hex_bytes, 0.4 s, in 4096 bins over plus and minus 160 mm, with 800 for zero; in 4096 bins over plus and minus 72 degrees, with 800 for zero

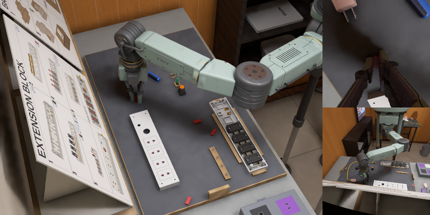R -105 1087 975, 0 100 -1, 100 0 0, 9. Base. Camera 1124, -2 76 65, 100 2 0

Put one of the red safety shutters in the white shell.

8008007CD800800800F1C800800800
